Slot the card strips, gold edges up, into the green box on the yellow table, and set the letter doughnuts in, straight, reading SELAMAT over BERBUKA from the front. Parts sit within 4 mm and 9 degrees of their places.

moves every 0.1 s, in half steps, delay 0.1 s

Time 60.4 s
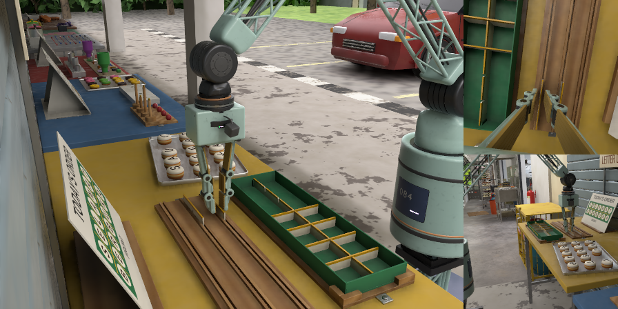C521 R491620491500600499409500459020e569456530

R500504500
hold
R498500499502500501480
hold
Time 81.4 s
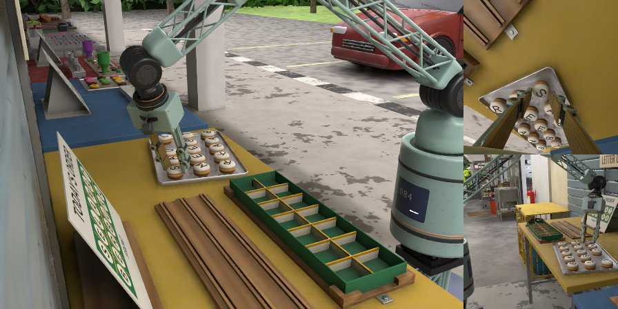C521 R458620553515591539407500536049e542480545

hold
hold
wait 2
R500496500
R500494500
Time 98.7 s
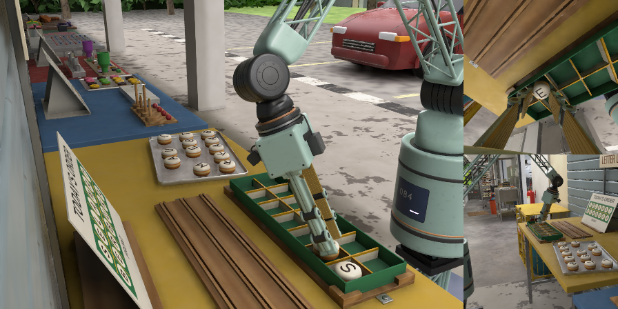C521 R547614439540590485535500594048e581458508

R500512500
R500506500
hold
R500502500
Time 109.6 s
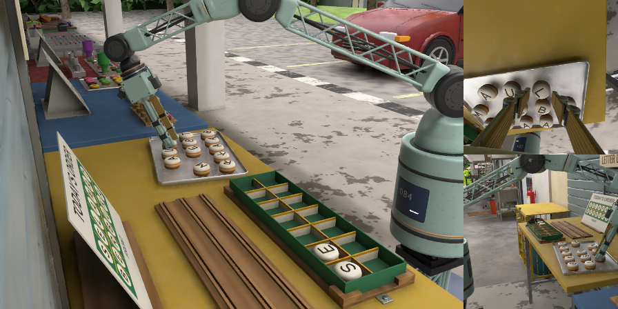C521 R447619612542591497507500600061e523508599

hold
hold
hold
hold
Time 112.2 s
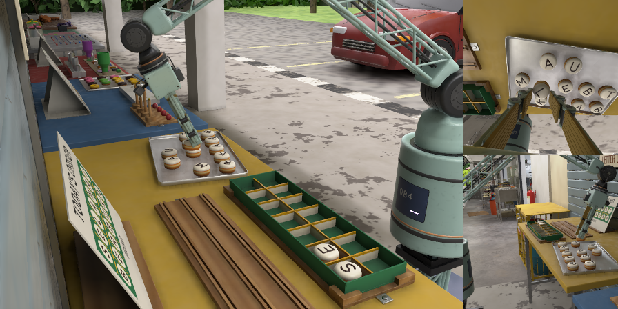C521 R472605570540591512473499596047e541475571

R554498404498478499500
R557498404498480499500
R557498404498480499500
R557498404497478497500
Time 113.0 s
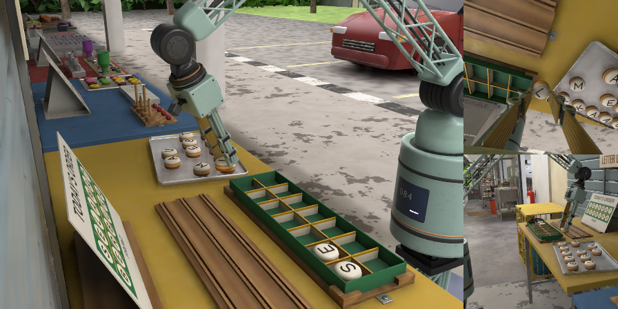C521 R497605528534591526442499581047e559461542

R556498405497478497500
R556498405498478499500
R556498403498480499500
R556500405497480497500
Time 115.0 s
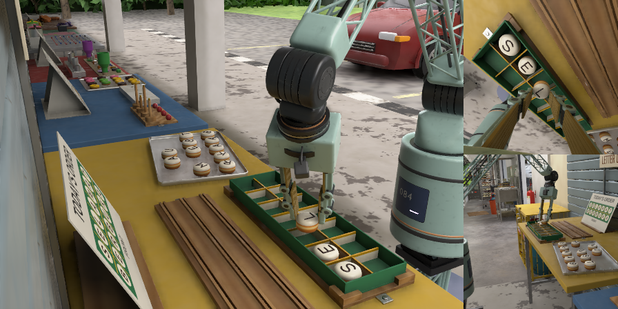C521 R540607456515591539406500535047e591461493

hold
hold
R500512500
R498524499
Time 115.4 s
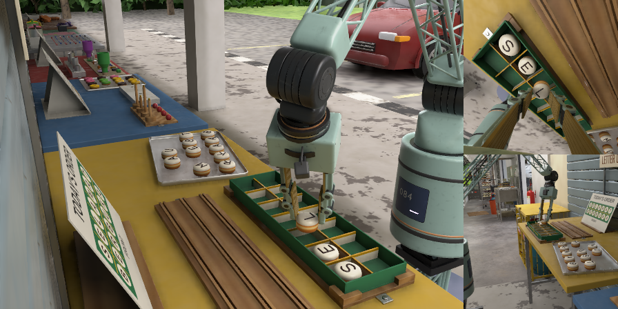C521 R540608456515591539406500535047e591461493

R498532499
R500532500
R500528500
R500520500
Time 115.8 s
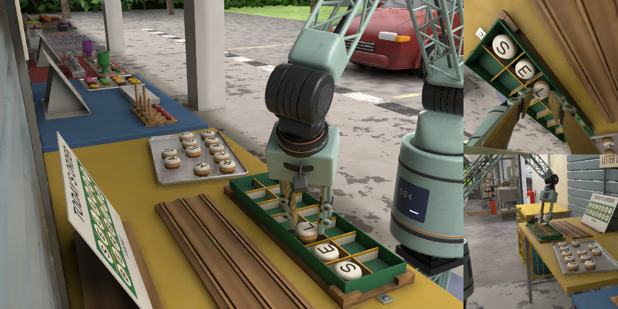C521 R540614456515590540406500535047e589464491

R500512500
R500506500
R500504500
hold
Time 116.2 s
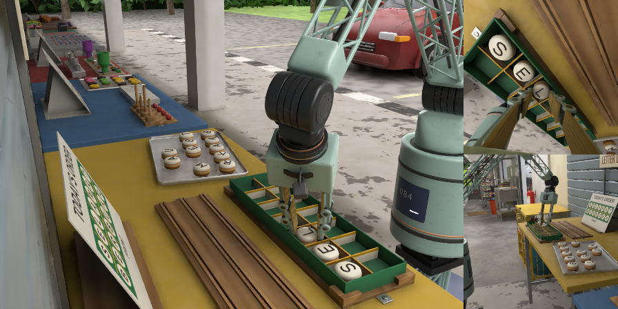C521 R540617456515591540406500535047e588466490

hold
hold
R500500500500500500506
hold
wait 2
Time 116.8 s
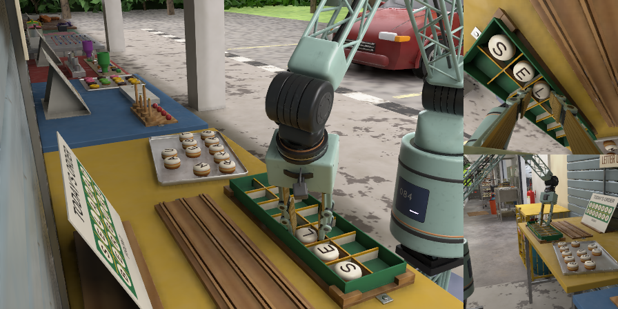C521 R540617456515591540406500535053e588466490

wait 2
R500484500
R499464502
R495444506
R490440515500500500508
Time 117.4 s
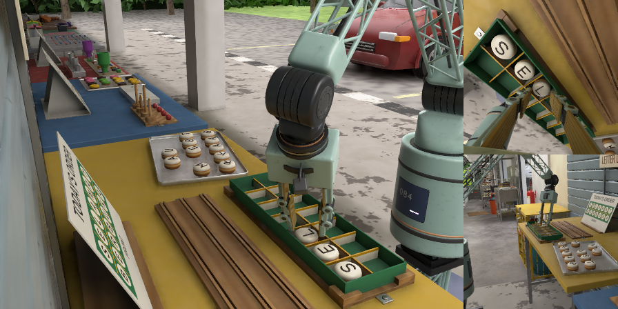C521 R539613456515591539406500535053e589464491

R474450536
R457466558501498498500
R441484576501496498500
R436496585501496498500
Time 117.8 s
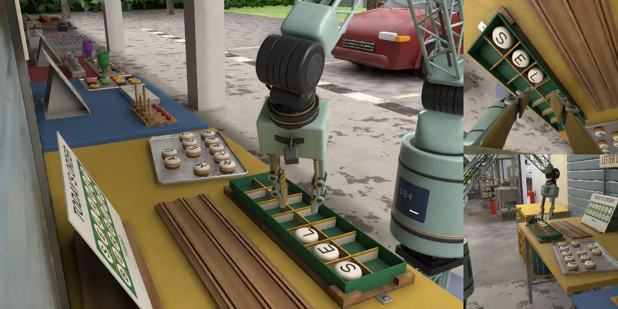C521 R534603463514591539406500535061e590458499

R432500590503496500500
R432500590502496501500
R434498591502494501500
R431500591503494503500
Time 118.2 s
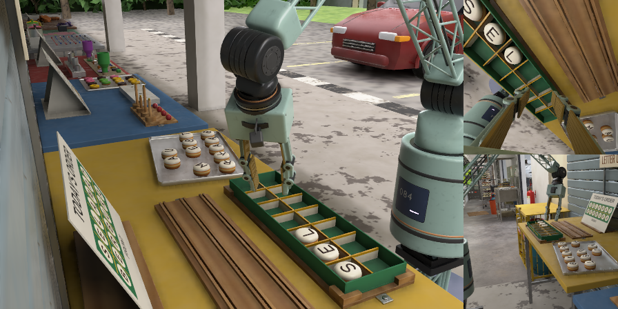C521 R520602482515591539405501532061e582456509

R432500590503494503500
R434500588
R432500590502494504500
R432500590502494504500
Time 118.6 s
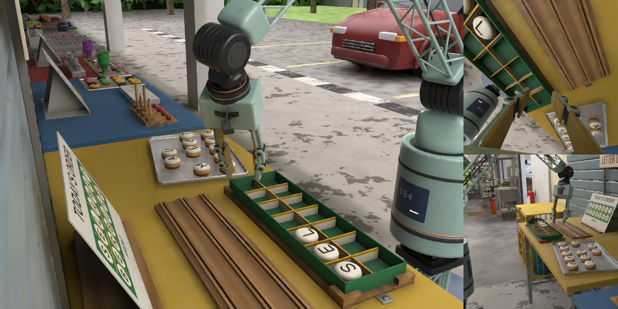C521 R505602502514591539404502529061e575456520

R432498590503494503500
R431500588503494503500
R434502588503494503500
R432502590
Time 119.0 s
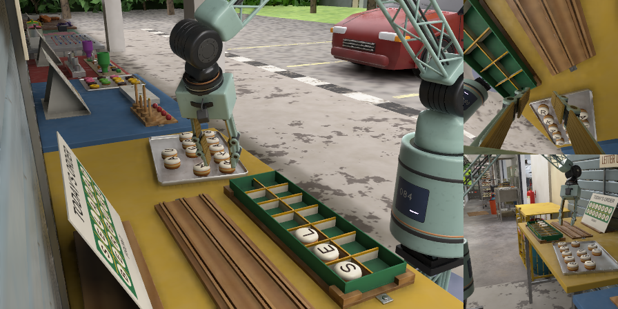C521 R490602522512591540403502526061e567458530

R432504590502494504500
R432508590
R434514588503494503500
R432522587503494503500
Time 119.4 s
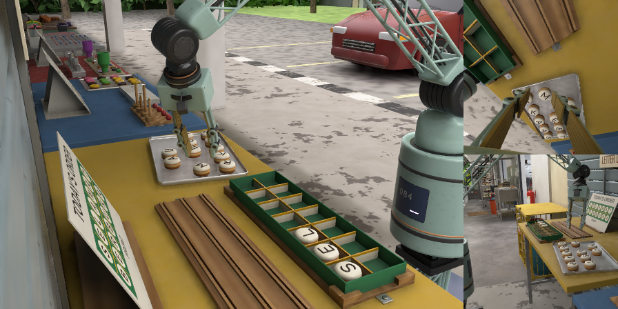C521 R476603541511591540403502523061e560461541

R434524588503494505500
R435524587503494505500
R439528579502494504500
R445526569
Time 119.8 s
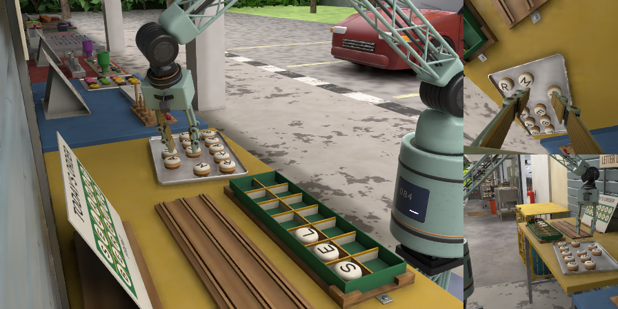C521 R462607560510591541402502520061e550467550

R462520547502496504500
R479516524
R492510509
R497508503503498503500
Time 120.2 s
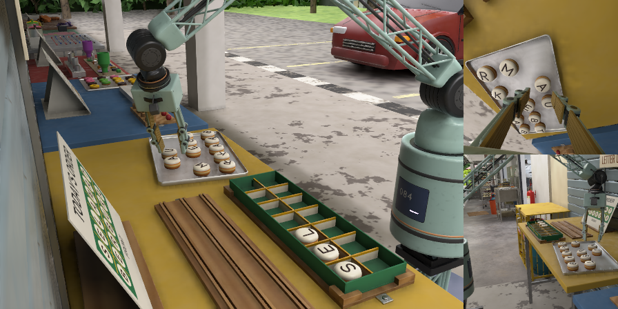C521 R454612572509591540402502518061e545473556

hold
R500500497
hold
hold
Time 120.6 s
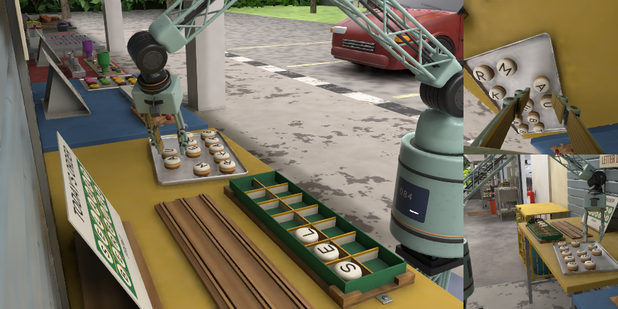C521 R453613572508591541401501517061e545473556

hold
R500510500
R500522497500498500500
R500526497
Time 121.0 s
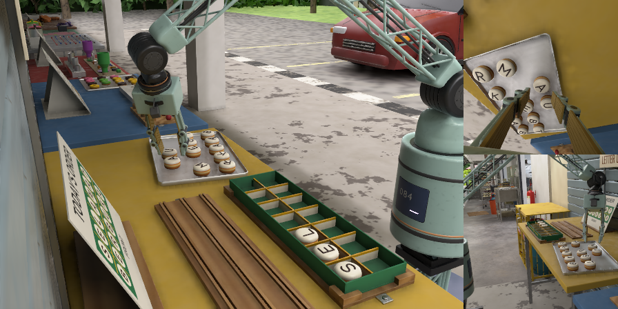C521 R453614572508591542401500517061e544473555

R500522497
R500516500
R500512500499500502500
R500506500
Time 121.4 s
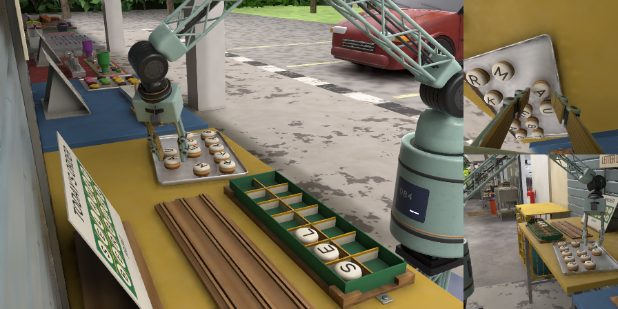C521 R453619571507591542401500516061e543476555

hold
R500502500
R500500500500500500486
hold
hold
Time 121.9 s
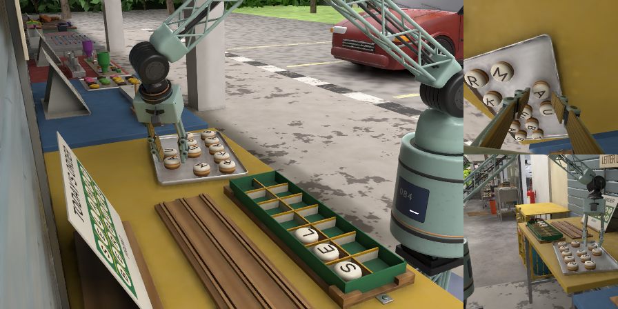C521 R453620571507591541401500516061e543476555

hold
hold
hold
hold
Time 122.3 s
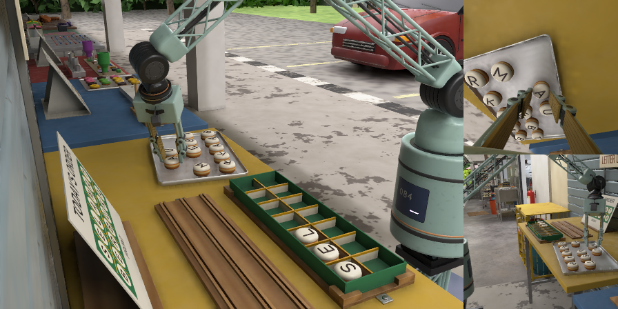C521 R453619571507591541401500516048e543476555

hold
R500496500
R500494500
R500494500
hold
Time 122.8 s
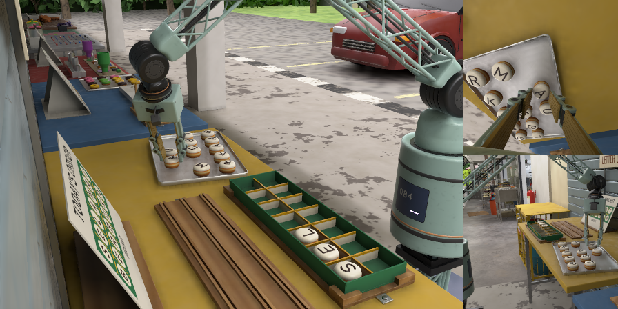C521 R453619571507591541401500516048e543475555

hold
R500484500
R501468498
R505450494
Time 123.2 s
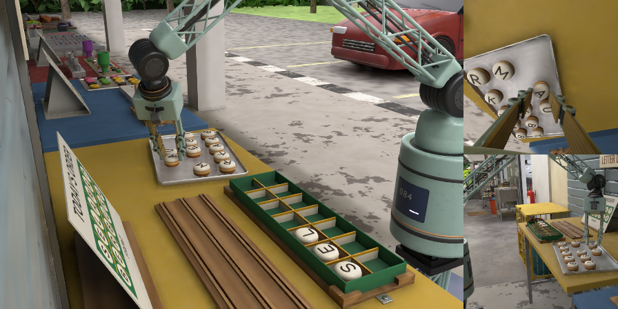C521 R453616571507591541401500516048e543475555

R512444486
R527452466500502500500
R544468443500504500500
R559486426501504498500
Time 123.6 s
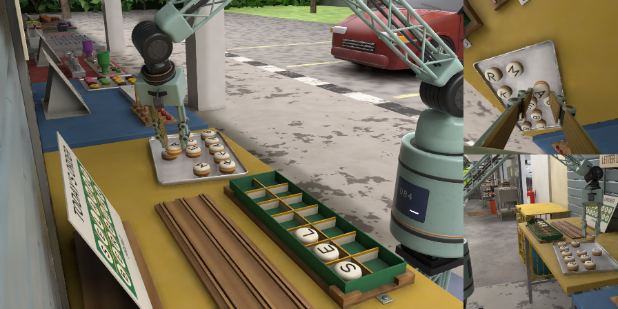C521 R457606566506591541401499517048e549468554

R567492417501506498500
R569498412500506497500
R569500412500506497500
R571502413500506497500
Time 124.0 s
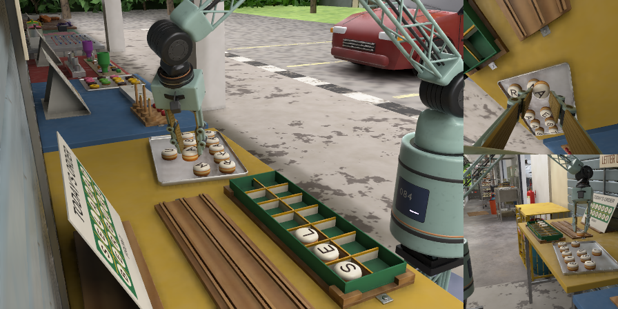C521 R472604548507591542402498520048e558461544

R571502413498506496500
R569500412498506496500
R569500412498508496500
R569500412498508496500
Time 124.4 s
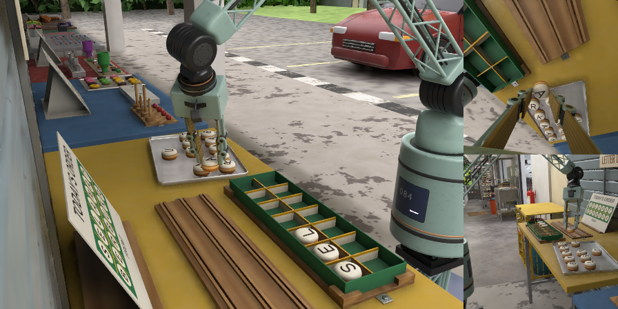C521 R487604529508590542403498523048e566458534

R571500413498506496500
R569502412497506497500
R569502412497508497500
R569500412
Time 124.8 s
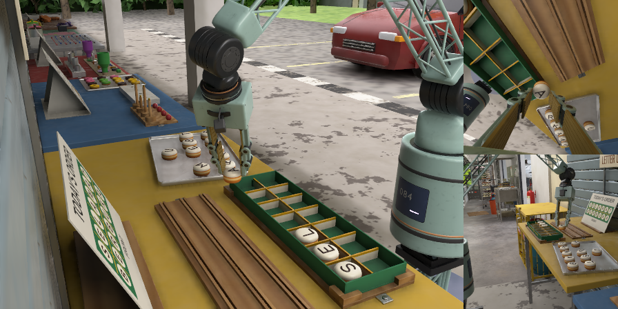C521 R502605509510590542404498527048e573456523

R569500412498506496500
R572502411498508496500
R569504412497508497500
R568506413497506497500
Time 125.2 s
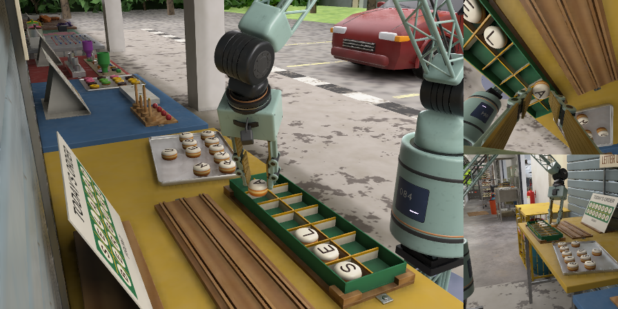C521 R518605490512590541405498531048e581455513

R565506416497506497500
R553510433
R541510450498504496500
R521510470
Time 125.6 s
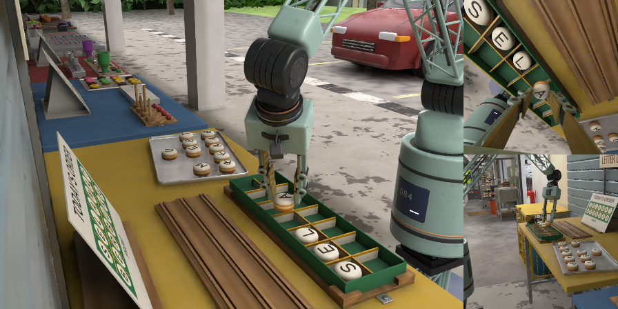C521 R531606474513590541406498534048e587456504

R506508487
R501504498497502497500
R500504500
hold
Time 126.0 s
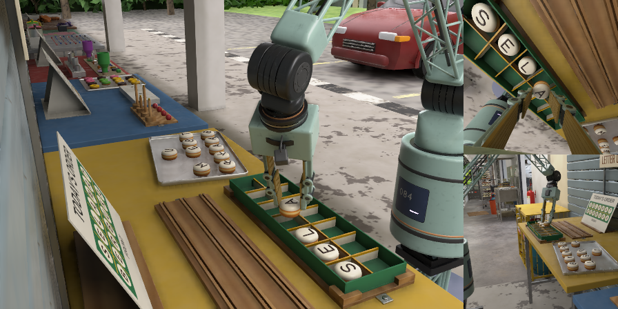C521 R533607472514590540406499535048e588458501

hold
hold
R497512500
R497524500498500499500
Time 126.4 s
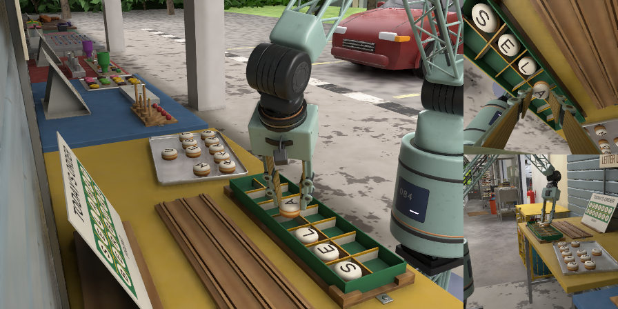C521 R532608472515591540406500535048e587458501

R498532499
R500530500
R500526500499498502500
R500520500
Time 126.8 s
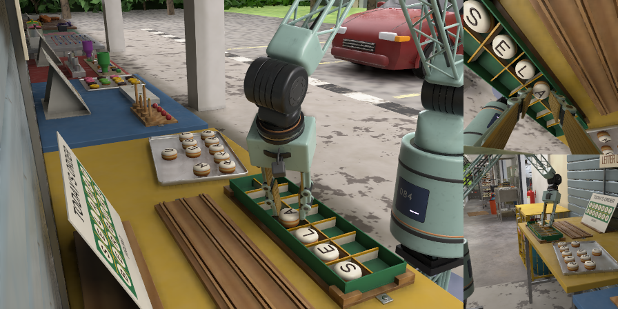C521 R532614472515591539406501535048e585461500

R500512500
R498506499
R500502500
hold
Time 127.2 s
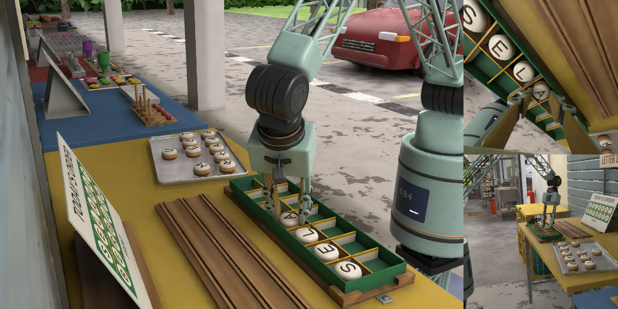C521 R532617471515591539406500534048e584462499

hold
hold
R498500499500500500506
hold
R500500500
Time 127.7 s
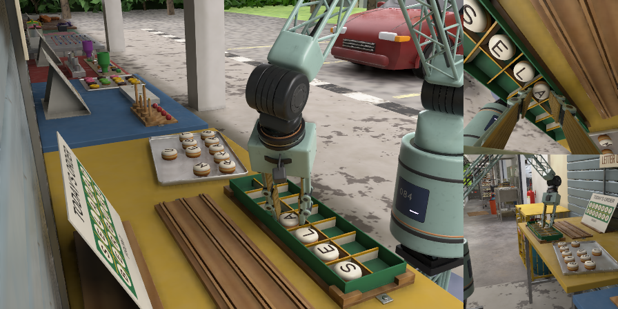C521 R532617471515591539406500534049e584462499

hold
hold
hold
R500484500
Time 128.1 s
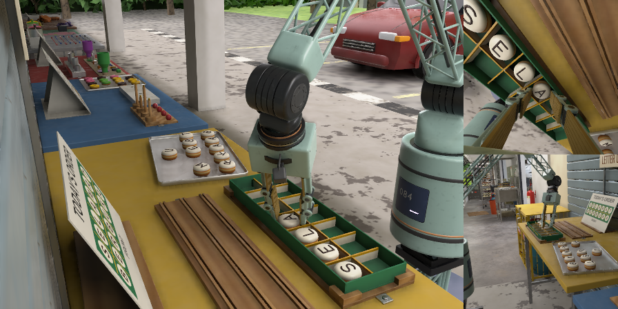C521 R532617471515591539406500534054e584462499

R499466502
R495446506500502500500
R490440515500506500507
R478448537500516500500
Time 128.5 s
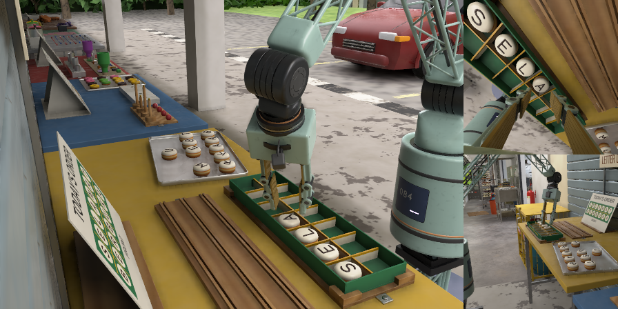C521 R531609472515591539406500535054e586458501

R463466561501524498500
R449486580501530498500
R442496588501534498500
R440500593501536498500
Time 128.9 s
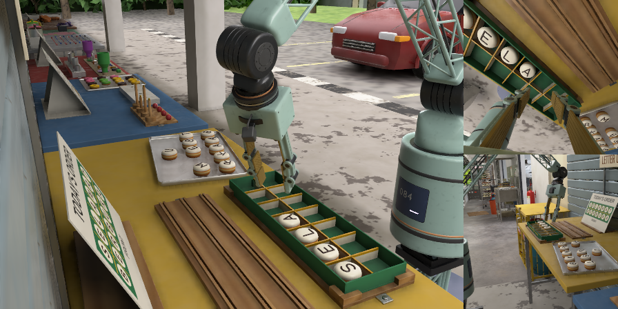C521 R523602486522591535415500553061e582455512

R440502593501536498500
R441500595502536501500
R440500593502536501500
R440500593502534501500
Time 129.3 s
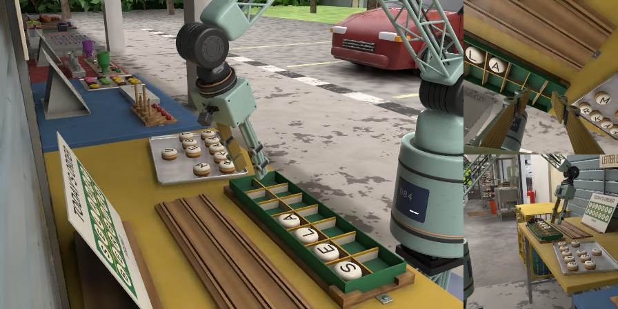C521 R509602507531591527433501574061e570457526

R440504593503534500500
R441508592503534500500
R441516592502534501500
R441520592502534501500
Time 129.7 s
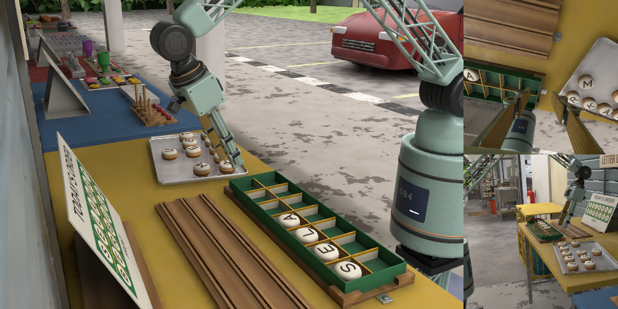C521 R496603527539591518456501590061e559461541

R441524592503534503500
R442528590503532503500
R446526586502532501500
R454524571502526501500
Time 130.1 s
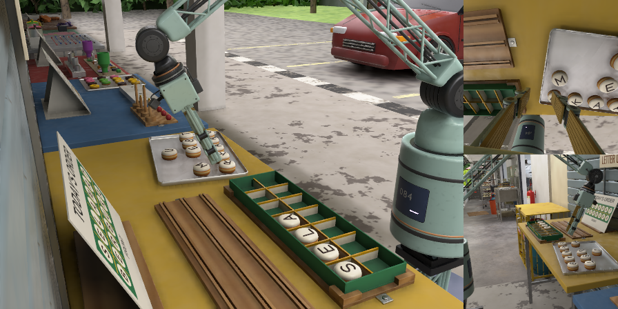C521 R484608547542590508480501598061e548468556

R467522551500518503500
R482516527502510504500
R494512510
hold
